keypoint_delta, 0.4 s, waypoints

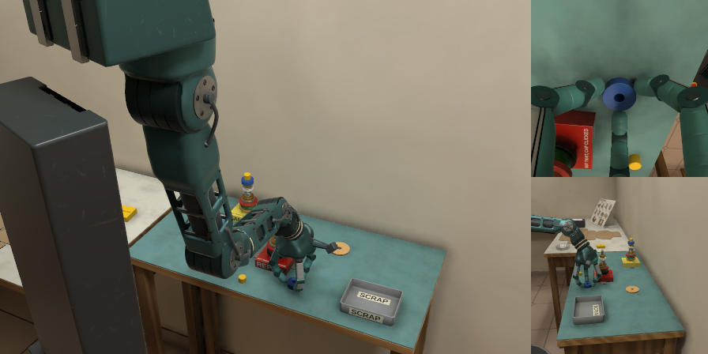R 57 929 1093, -1 100 -1, -76 -1 -65, 37, tips 0 -26 153, 23 13 152, -24 14 152. Base. Camera 949, -1 50 87, 100 2 0

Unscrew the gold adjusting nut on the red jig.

R492417519521499481478500522t500495500i504503500m497502500 B500500500
